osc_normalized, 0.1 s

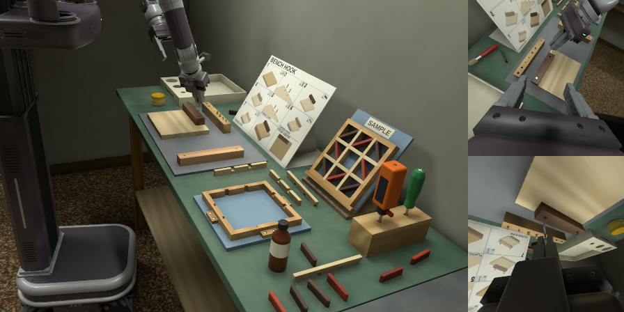R 489 -2 127, 26 42 -87, -85 52 0, 6. L 396 173 242, 37 -56 -74, -83 -56 0, 75. Base. Camera 335 -1444 637, 18 87 -45, 98 -17 6

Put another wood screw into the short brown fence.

[-0.031, -0.036, 0.000, 0.005, -0.008, 0.011, 0.99, 0.000, 0.000, 0.000, 0.000, 0.000, 0.000, -0.59, 0.000, 0.000, 0.000]
